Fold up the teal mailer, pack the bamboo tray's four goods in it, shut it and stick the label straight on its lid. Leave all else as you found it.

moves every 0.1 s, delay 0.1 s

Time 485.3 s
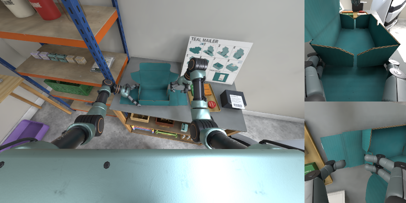C560 R547649358478597502403478508040t500471630i512528631m488528631e561617281 L482666360589545499496505400126t500579643i512420642m488421644e437613285 E500560

B495518499
B490533498
B487543498
Lt500483506i500514505 B487544499
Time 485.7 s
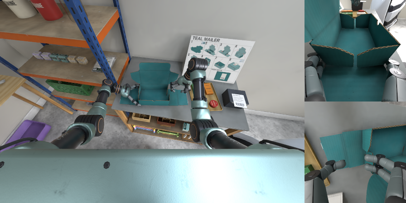C560 R546649357477597501403477508040t500471630i512528631m488528631e559617280 L481666360589546499496505400126t500579643i512420642m488421644e434613284 E500560

B489536499
B494519499
hold
hold
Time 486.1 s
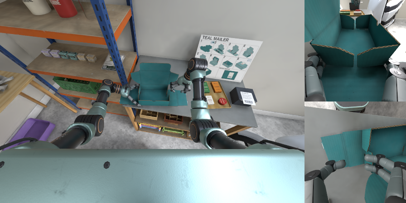C560 R549648358478598502403478508040t500471630i512528631m488528631e565617282 L483666361590544499496505400126t500580643i512421642m488422644e440613287 E500560

L504499500
hold
hold
hold
